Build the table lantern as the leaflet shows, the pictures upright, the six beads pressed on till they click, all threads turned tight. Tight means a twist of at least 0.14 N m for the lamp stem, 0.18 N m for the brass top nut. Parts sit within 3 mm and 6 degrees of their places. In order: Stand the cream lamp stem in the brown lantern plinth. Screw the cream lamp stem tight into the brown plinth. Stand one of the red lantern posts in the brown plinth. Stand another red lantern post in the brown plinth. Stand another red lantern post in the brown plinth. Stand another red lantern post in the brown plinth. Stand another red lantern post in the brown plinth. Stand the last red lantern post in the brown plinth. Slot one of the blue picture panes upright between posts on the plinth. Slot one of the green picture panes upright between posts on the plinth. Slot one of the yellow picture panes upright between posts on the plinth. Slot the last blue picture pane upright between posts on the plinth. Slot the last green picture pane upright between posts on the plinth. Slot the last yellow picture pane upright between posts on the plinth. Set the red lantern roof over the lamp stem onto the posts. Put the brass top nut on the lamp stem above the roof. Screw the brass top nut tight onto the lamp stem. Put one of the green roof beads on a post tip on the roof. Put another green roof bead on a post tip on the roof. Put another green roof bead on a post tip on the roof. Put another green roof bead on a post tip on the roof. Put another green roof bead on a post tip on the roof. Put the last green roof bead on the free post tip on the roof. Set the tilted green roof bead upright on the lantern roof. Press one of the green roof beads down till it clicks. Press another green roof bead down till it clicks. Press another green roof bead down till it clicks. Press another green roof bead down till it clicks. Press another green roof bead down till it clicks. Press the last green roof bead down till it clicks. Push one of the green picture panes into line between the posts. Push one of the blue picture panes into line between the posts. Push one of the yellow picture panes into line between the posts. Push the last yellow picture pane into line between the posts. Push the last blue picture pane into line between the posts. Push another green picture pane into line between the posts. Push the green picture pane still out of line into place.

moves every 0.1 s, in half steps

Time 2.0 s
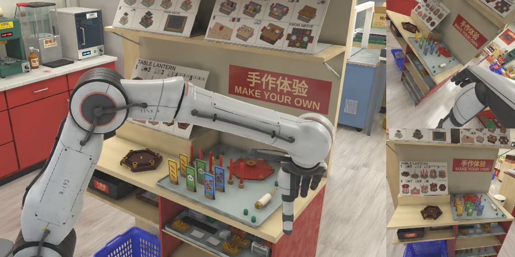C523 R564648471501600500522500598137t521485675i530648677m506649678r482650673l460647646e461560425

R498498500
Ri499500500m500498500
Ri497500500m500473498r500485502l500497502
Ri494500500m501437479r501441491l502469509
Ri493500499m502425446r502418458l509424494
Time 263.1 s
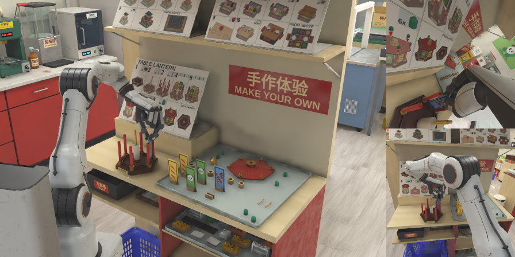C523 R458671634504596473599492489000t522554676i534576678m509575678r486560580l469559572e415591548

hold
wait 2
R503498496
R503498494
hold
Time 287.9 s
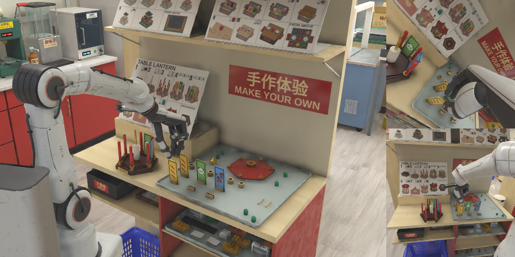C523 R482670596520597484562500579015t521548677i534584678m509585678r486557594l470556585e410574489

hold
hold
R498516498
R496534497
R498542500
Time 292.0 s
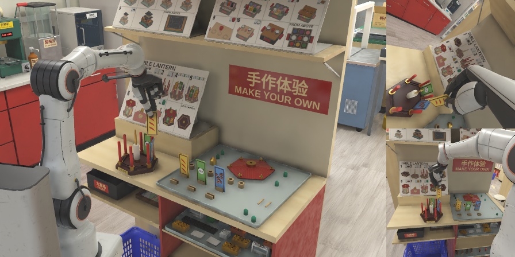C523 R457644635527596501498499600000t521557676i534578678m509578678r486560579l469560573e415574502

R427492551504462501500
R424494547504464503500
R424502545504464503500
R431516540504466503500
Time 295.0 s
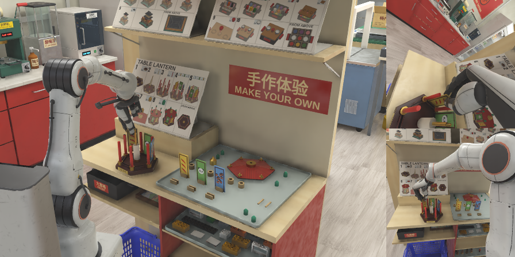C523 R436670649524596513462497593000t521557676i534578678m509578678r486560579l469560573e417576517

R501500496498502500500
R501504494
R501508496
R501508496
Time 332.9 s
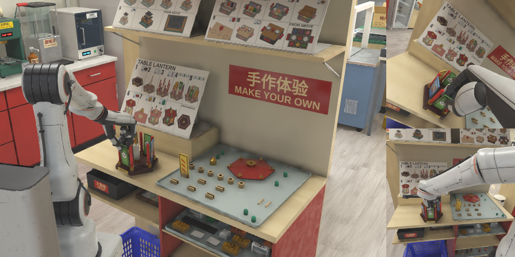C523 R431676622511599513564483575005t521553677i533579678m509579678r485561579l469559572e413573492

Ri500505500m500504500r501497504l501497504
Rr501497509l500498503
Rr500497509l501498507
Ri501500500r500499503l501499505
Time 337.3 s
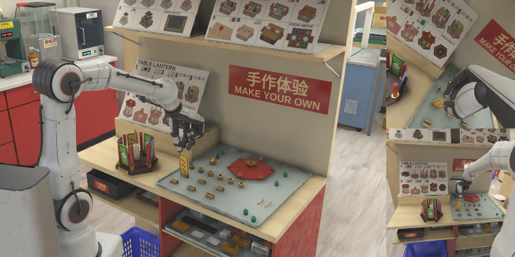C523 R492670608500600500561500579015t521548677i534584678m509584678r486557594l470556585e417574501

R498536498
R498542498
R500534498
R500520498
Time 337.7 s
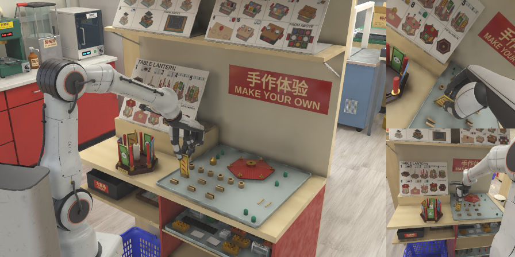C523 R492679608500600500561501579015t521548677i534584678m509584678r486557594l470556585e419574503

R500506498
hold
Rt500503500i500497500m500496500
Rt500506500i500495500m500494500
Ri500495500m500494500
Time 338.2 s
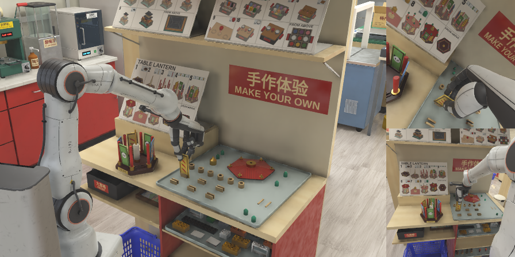C523 R492679608500600500561500579009t521551677i534582678m509581678r486557594l470556585e419574503

Rt500505500i500495500m500494500
Rt500505500i500495500m500495500
Rt501500500i500494500m500499499
Rt501504498i499499499m500498498r500500499l501500499
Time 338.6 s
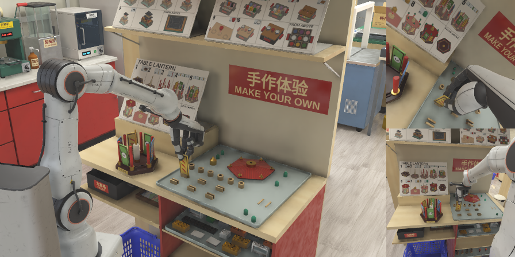C523 R492679608500600500561500579002t521553678i535576679m509576679r486557594l470556585e419574503

Rt501509496i498499498m500496497r500500496l501500497
R498496498t501512496i499498498m499495498l501500496
R495480493r500500496l501501496
R492464490i499496499r500500496l501501496
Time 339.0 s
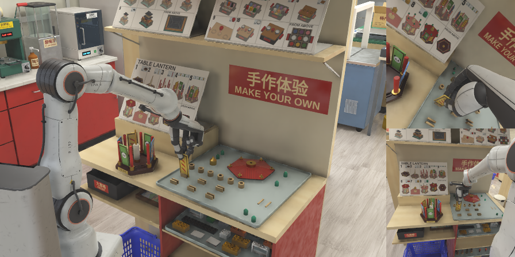C523 R492677608500600500561500579000t521555676i534577678m509576678r486557590l470556580e418574502

R494456491m500495498r500500496
R495462493r500501496l500500497
R498476498t501508497r500501496l500500497
hold
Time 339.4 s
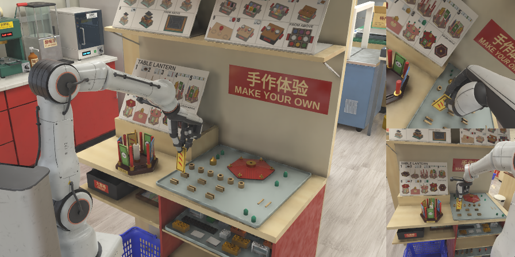C523 R491670606500600500561500579000t521556676i533577678m509576678r486557585l470557576e416573499

Rt500508498r499501496l500501497
hold
R498498498
R494490497500498500500r500502499l500501499
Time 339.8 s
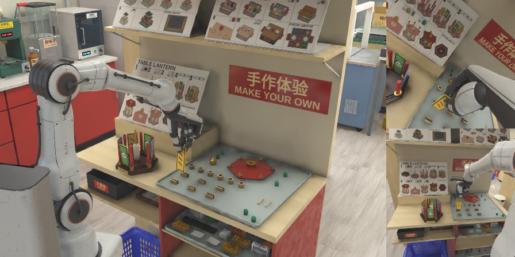C523 R491670606500600500561500579000t521556676i533577678m509576678r486558581l469558573e416573499

R487484495500492500500
R473488493502482498500
R459496490504474499500r499502499
R447498488506470501500
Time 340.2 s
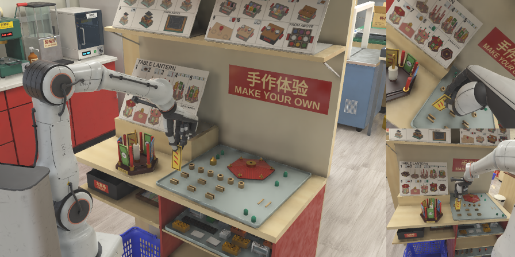C523 R485668605501600501551499586000t521556676i533577678m509576678r486560580l469559573e413573495

R441498487506466501500
R441498489506464501500
R442498495506462501500
R443498501506462501500
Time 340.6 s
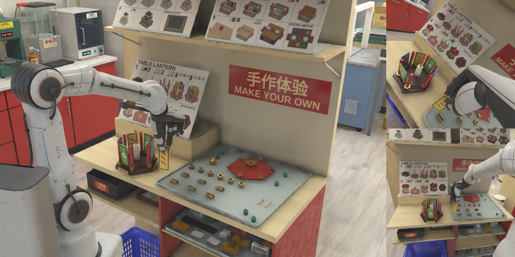C523 R472668603501600505526495596000t521556676i533577678m509576678r485561580l469559573e408574489

R446500508504464501500
R448500517504462501500
R451500523506462503500
R453498532506464503500
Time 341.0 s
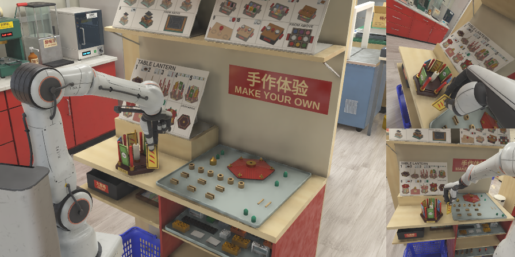C523 R461668607501600508498492600000t521556676i533577678m509576678r485561580l469559572e409574490

R456498539506464501500
R458500541506462501500
R460500539506466503500
R465500534504472503500
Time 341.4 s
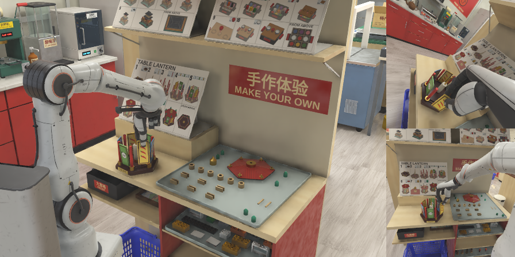C523 R451668616498599511471489595000t521556676i533577678m509576678r485561580l469559572e414573497

R472502527504478501500
R485508514504486501500
R495516505
R500514500
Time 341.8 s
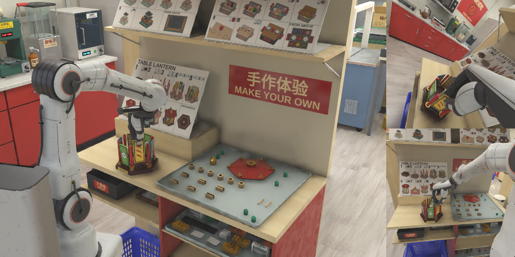C523 R447670620497599513460487591000t521556676i533577678m509576678r485561580l469559572e417574502

hold
R500500498
hold
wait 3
Rt499508497
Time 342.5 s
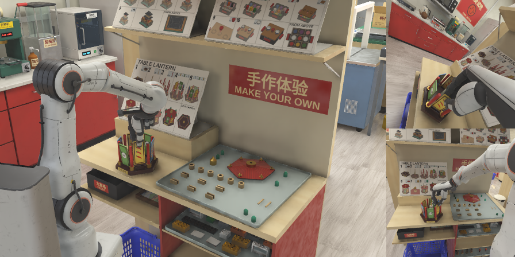C523 R447671620497599513461487591000t521556676i533577678m509576678r485561580l469559572e417574502

hold
hold
R500502498500498500500
R503504496500498498500
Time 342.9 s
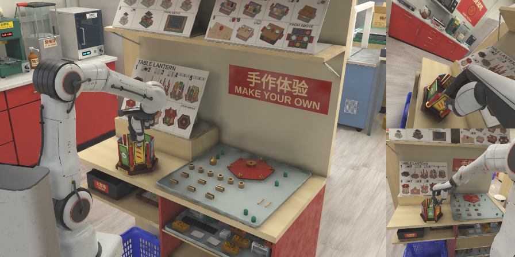C523 R447671620497599513460487591000t521555676i533577678m509576678r485561580l469559572e417574502

R503506494
R501508496
R500508498
R500510498
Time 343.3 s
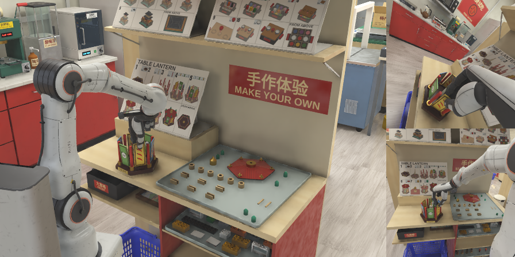C523 R448673619497599513460487591000t521555676i533577678m509576678r485561580l469559572e417574502

R501508496
R501504496502500500500
R501502494504500501500
R501502494504500501500
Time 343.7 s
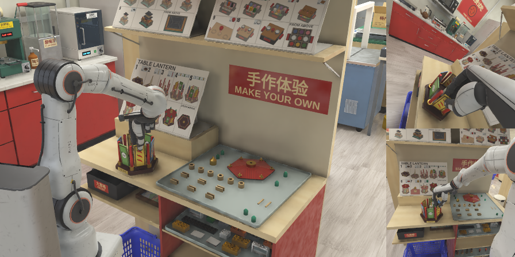C523 R448674619497599514460486591000t521555676i533577678m509576678r485561580l469559572e417574502

R503502496504500501500
R501504496504500503500
R501506494
R501508496
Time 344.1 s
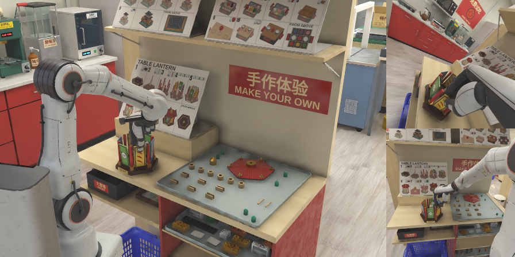C523 R448675618496599516460483590000t521555676i533577678m509576678r485561580l469559572e417574502

R500506498
hold
R500498498
hold
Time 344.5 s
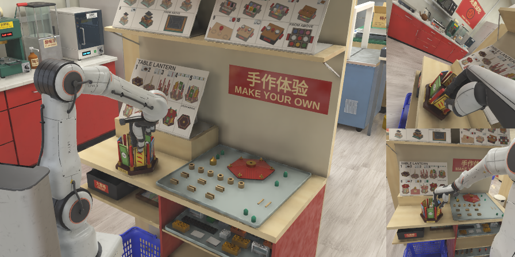C523 R448676618496599516460483590000t521555676i533577678m509576678r485561580l469559572e418574502

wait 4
Rt499504499i500498499m500498499
Rt500501500i500499500m500499500
Rt500499500i500501500m500501500
Rt500499500i500502500m500502500
Rt500498500i500503500m500503500
Rt500497500i500503500m500503500
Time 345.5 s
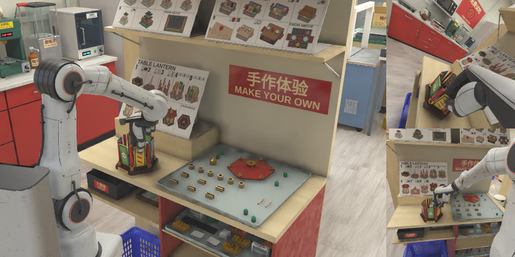C523 R448676618496599516460483590006t521553676i533580678m509579678r485561580l469559572e418574502

Rt500496500i500504500m500505500r500499502l500499502
Rt500498500r500500505l500500504
Rm500503500r500498505l501498504
Rt501499500r501496506l501497508
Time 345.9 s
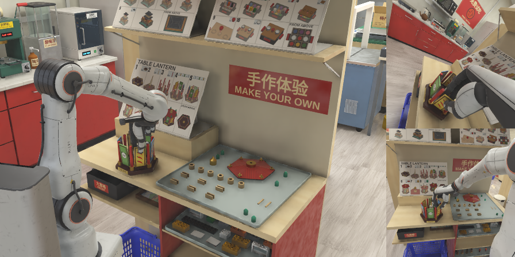C523 R448676618496599516460483590012t521550676i534583678m509583678r486559585l469557577e418574502

Rr500497506
Rr500498505l501499506
Rr500500503
Rr500500503
hold
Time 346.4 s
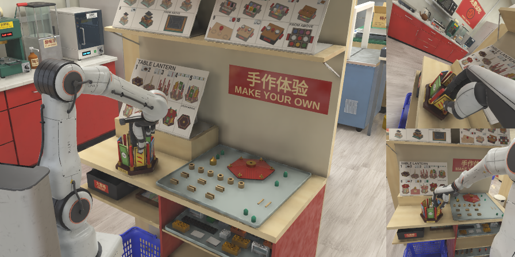C523 R448676618496599516460483590013t521549676i534583678m509584678r486556592l470555584e418574502

R500496500r500501502
R500490500
R500484498
R500480498
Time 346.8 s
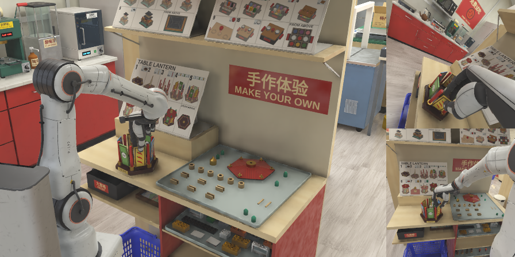C523 R448673618496599517460483590013t521549676i534583678m509584678r486557594l470555585e417574502

R502470498t500494500i500506500m500506500
R506456499t500489500i500512500m500511500
R524458500500504500500t500485500i500516500m500515500
R553478502498508500500t500486500i500513500m500513500
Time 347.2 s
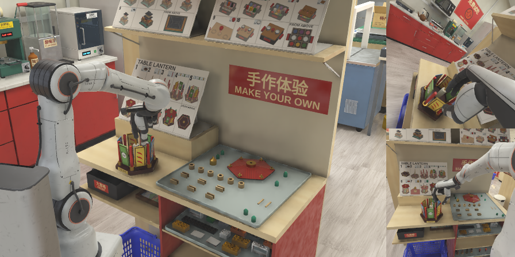C523 R452666618496599517462483591041t521536676i534598678m509598678r486557594l470555585e416574500

R579500503496510501500
R597510504496510501500i500503500
R603512503496512499500
R605510503496514499500
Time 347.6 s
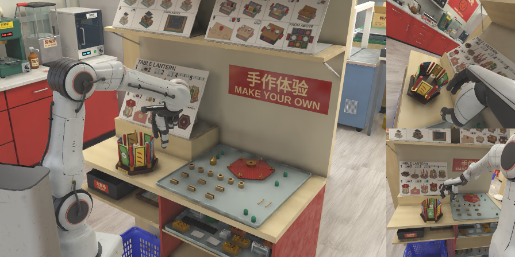C523 R473668619497599513470486594052t521530676i534603678m509603678r486557594l470555585e424575508

R603510503494512497500
R603512503494512497500
R605512503496514497500
R603512503496514497500
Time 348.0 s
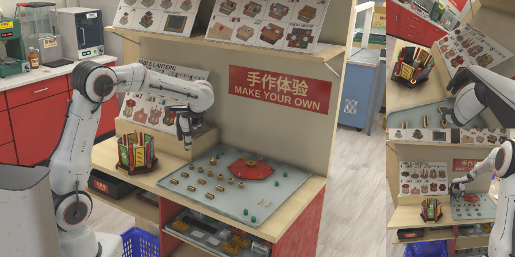C523 R497670620498599510479490597052t521530676i534603678m509603678r486557594l470555585e436579516

R603510505496512497500
R603510505496512497500
R603510503496512497500
R603510503494514497500
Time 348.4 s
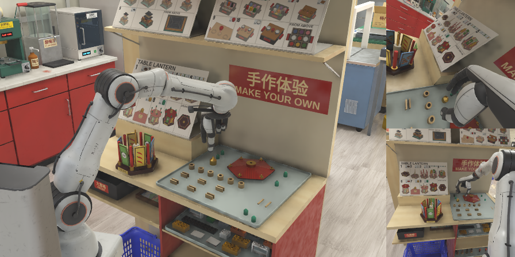C523 R520673621498600506488494599052t521530676i534603678m509603678r486557594l470555585e449586523

R601510505494514497500
R601510505496512497500
R603510503496512497500
R605510503496514497500
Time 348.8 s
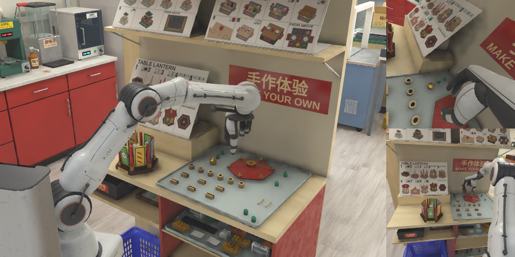C523 R543676621498600502498498600052t521530676i534603678m509603678r486557594l470555585e463598529

R595510506497512495500
R582508505499510496500
R560508503498508498500
R532510502
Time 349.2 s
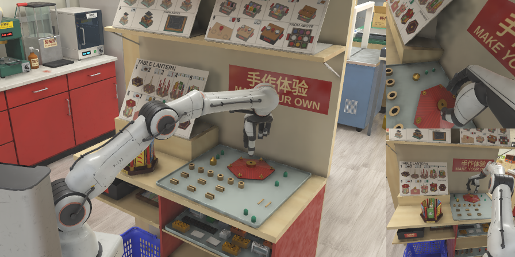C523 R560679622499600499504501600052t521530676i534603678m509603678r486557594l470555585e476614534

R510508502501502496500
R502504500
hold
hold
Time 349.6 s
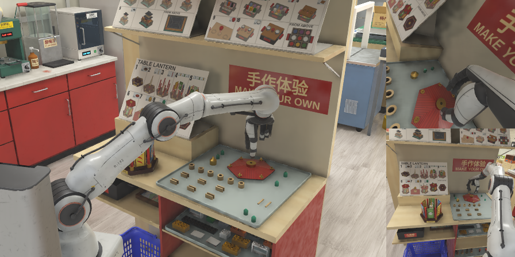C523 R561680622500600500505500600052t521530676i534603678m509603678r486557594l470555585e477615535

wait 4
R496496499
hold
hold
hold
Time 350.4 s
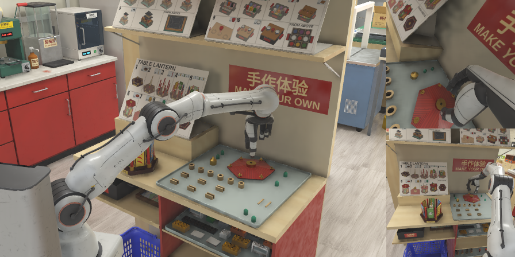C523 R561680623500600500505500600052t521530676i534603678m509603678r486557594l470555585e476615535

R498514498
R498532498
R496546497
R496548499
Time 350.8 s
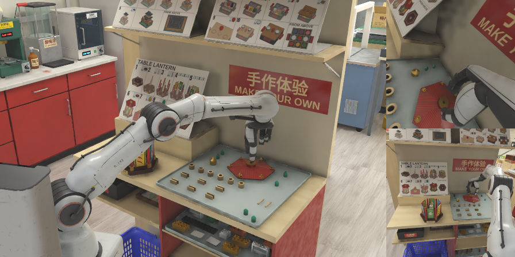C523 R561686622500600500505500600052t521530676i534603678m509603678r486557594l470555585e477615535

R498542500
R498532498
R498516498
hold
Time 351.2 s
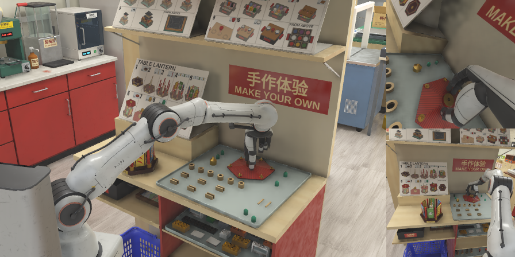C523 R561694622500600500505500600052t521530676i534603678m509603678r486557594l470555585e477616535

hold
Rt500503500i500497500m500497500
Rt500505500i500495500m500494500
Rt500505500i500495500
Rt500504500i500495500m500494500
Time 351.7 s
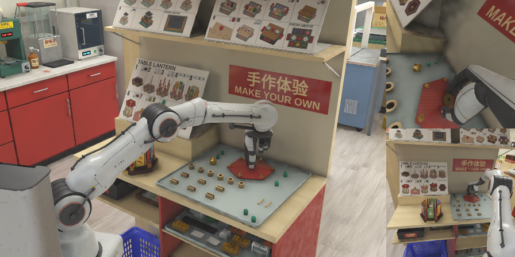C523 R561694623500600500505500600043t521534676i534598678m509598678r486557594l470555585e477616535

Rt500503500i500495500m500494500
Rt500503500i500495500m500494500
Rt500504500i500495500m500494500
Rt500499500i500495500m500499500
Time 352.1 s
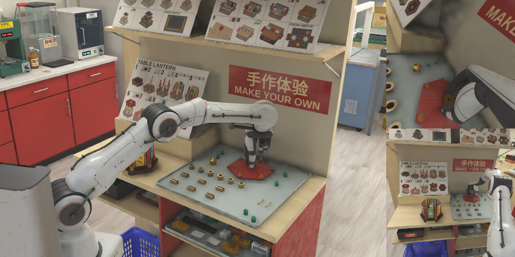C523 R561694623500600500505500600034t522537677i534592678m509591679r486557594l470555585e477616535

Ri500495500
Ri500495500
Rt500504500i500499500m500497499
Rt500510498i499498498m500495498r500500497l500501498
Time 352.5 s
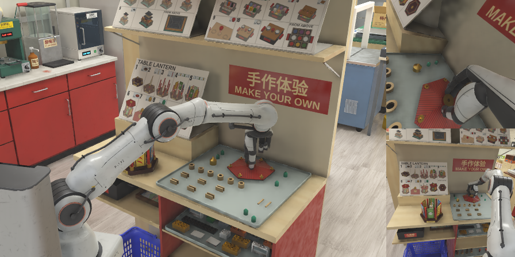C523 R561694623500600500505500600032t521536677i534588678m509590678r486557594l470555584e477616535

R496496497t501511498r500500496l501501496
R496482499t501511498i499496499m499495498r500500496
R498468500t501512498i499494499m499493498r500500496l501501496
R498460500t501513497i499493498m499492497r500500496l501501497
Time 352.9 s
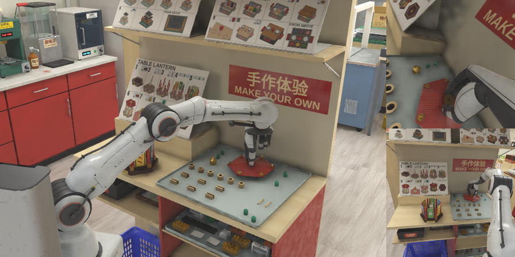C523 R561690623500600500505500600030t522538677i533588678m509590678r486557588l470557579e477616535

R498462498m500493497r500501496l501501497
R498476498t501514496m500492497r500501496l500501497
R498490498t501517496i499493498r499501496l500500497
Rt501518496i499492498m500491497r499501496l500501497
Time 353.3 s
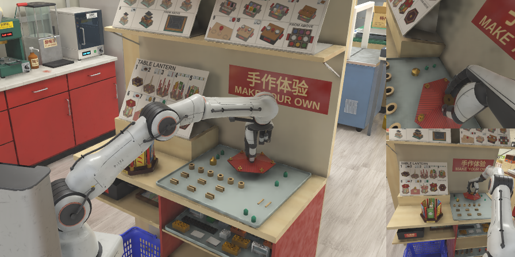C523 R561686622500600500505500600030t522538676i533588678m509590678r486558583l470558575e477615535

Rl500501497
R496494499r500502498
R490484498m499490496r500502498
R478474498500498500500
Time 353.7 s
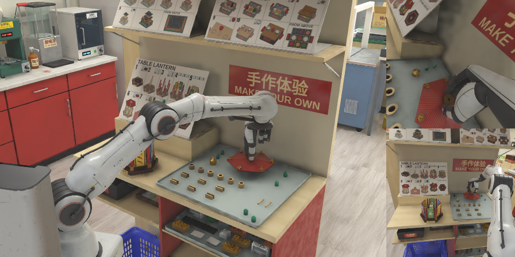C523 R560684622500600500505500600029t522538676i533588678m509590678r486560580l469559573e476614534

R452468495500494500500
R426468492500490500500
R408464489500488500500
R401462487500488502500
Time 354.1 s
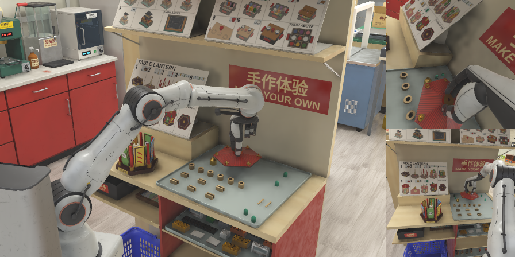C523 R543678621501600500498500600029t522538676i533588678m508590678r486560580l469559573e466601531

R396462489500488502500
R396464491498488502500
R398462491498488502500
R395460495498486502500
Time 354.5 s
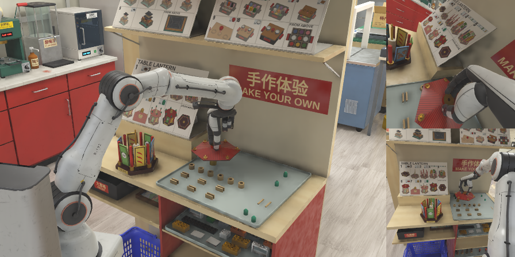C523 R521670619501600500489500599029t522538676i533588678m508590678r486560580l469559573e451588525

R394460499500486502500
R398464501499488504500
R397464505497488504500
R399462509498486502500
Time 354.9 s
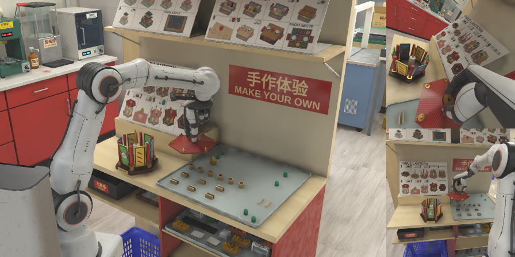C523 R498663620501600499479501598029t522538676i533588678m508590678r486560580l469559573e438581519

R397462515500486502500
R399462518499488504500
R400462522499488504500
R401462526500486502500
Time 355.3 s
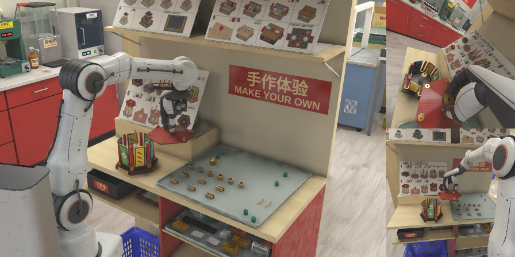C523 R476655624500600499470501595029t522538676i533588678m508590678r486560580l469559573e429577515

R403464529500486502500
R403464529500488502500
R405462529500488502500
R407466529500488502500
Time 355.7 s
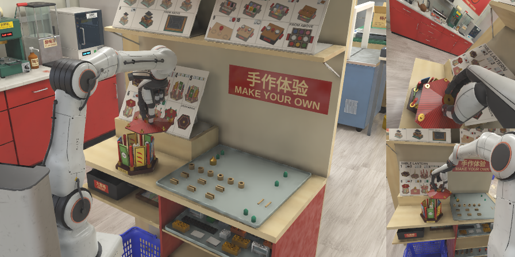C523 R455648631500600499460502592029t522538676i533588678m508590678r486560580l469559573e423576513

R414484527502488502500
R429504521502490502500
R459520511
R483530503t500518495r499501499
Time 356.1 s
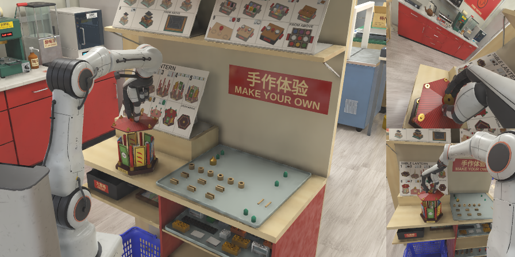C523 R442650635500600498455502590029t522538676i533588678m508590678r486560580l469559573e421576514

R498522500
R502508498
hold
hold
hold
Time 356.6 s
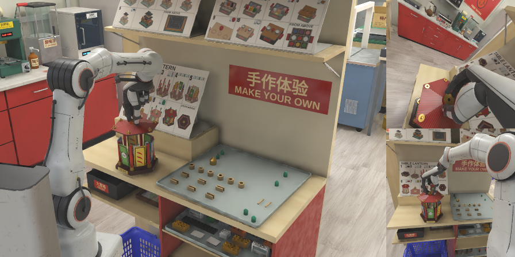C523 R442652635499600499456501590029t521538676i533588678m508590678r485561580l469559573e421576515

hold
hold
R503498496
hold
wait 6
